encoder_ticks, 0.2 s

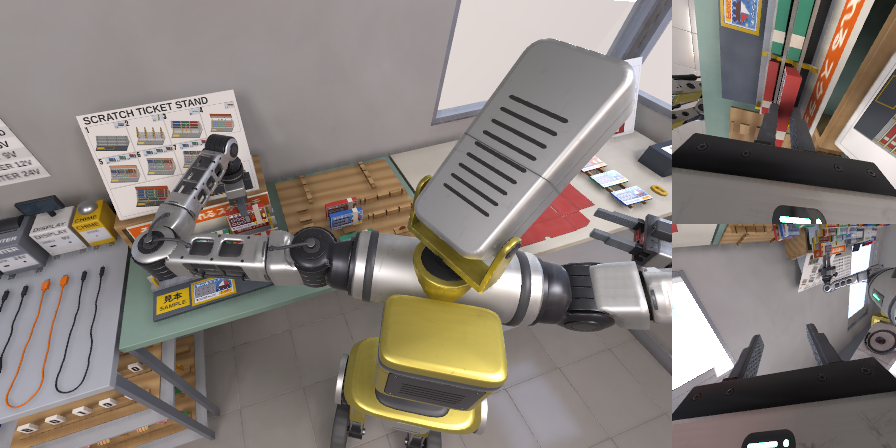R joints 11 123 -60 109 33 86 -139, 292 -356 295, 37 93 0, -93 37 -1, 60. L joints 101 101 -92 106 90 -99 -54, 296 512 184, -1 0 -100, 86 52 -1, 17. Torso joints 455. Base. Camera -286 97 852, 64 16 -75, 20 -98 -3
2178,3452,1366,3292,2421,3023,462,60,3192,3200,998,3259,3076,924,1439,17,455,0,0,2048

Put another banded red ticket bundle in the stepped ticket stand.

2178,3452,1366,3292,2421,3023,462,60,3189,3204,994,3264,3075,935,1440,0,455,0,0,2048
